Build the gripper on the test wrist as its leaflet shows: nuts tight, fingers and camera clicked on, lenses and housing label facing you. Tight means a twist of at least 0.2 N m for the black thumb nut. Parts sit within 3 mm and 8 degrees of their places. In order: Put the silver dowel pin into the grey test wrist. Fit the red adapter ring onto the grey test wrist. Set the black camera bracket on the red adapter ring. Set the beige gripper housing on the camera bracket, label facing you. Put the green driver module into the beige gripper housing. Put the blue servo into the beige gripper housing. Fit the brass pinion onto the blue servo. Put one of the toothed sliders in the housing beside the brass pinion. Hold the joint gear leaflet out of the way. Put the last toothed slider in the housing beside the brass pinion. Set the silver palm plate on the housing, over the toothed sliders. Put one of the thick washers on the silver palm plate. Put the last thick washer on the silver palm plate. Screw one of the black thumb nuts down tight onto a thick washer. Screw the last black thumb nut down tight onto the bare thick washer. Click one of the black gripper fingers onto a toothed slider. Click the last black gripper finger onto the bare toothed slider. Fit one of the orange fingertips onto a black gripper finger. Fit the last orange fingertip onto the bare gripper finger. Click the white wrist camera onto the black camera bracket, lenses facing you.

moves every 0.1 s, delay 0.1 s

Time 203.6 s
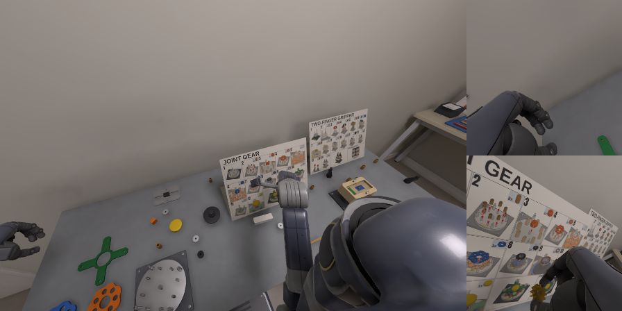C546 R550634335508599511534487593012t516528625i515564626m507545564r490542557l478541552e538632241 L364616282492598515549517415018t515470624i524436625m506437626r490460566l479461559e417628218 E480546

R551491506502509498500
R551492506501510499500
R551492506501510499500
R551492506501510499500
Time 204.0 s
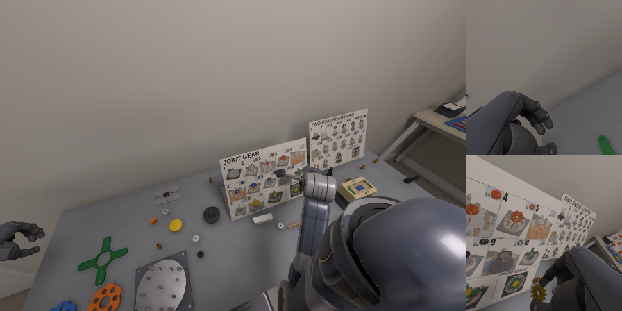C546 R573631338512599512547484587012t516528625i515564626m507545564r490542557l478541552e541634251 L364616282492598515549517415018t515470624i524436625m506437626r490460566l479461559e417628218 E480546

R551491506501509498500t500508498
R551491506501509498500
R551492505501510499500e525497521
R551492505502510499500
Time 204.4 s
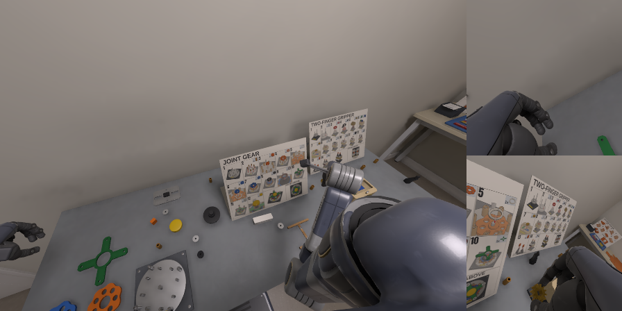C546 R595627341515598511558482579012t515528625i515564626m507545564r490542557l478541552e550634263 L364616282492598515549517415018t515470624i524436625m506437626r490460566l479461559e417628217 E480546

R551491505502510498500
R550491506501509498500
R551492506501509498500
R550495506501509499500
